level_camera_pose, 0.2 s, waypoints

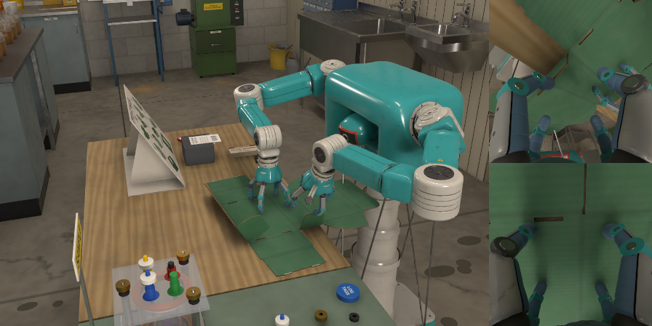R 50 762 1336, 0 100 0, 90 0 -43, 108, tips 0 -60 123, 59 0 123, 0 61 123, -59 0 124. L 161 687 1190, -17 90 39, -93 -2 -36, 87, tips 0 50 123, 35 0 120, 0 -50 123, -49 0 123. Base. Camera 777, -1 43 90, 100 3 0
R513691584500600500590500457108t500500500i500500500m500500500r500500500 L540672547483590539407498464087t500500500i500500500m500500500r500500500 B500500500

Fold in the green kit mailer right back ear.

R513693584500600498591499458107t500500499i492500502r496500500 L540674548484590540407499464087t500501501i534500501
